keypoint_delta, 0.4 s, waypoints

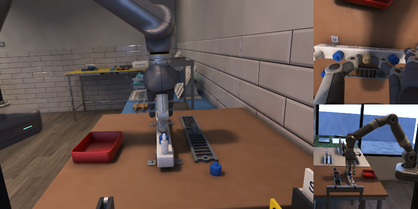R 6 226 636, 0 100 0, -3 0 100, 20, tips 0 -20 177, 30 107 171, 0 23 177, -30 107 170. Camera 296, -1 25 97, 100 5 0

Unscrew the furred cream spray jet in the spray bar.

R500500503517500523481500475t500517493i500500500m500481493r500499500
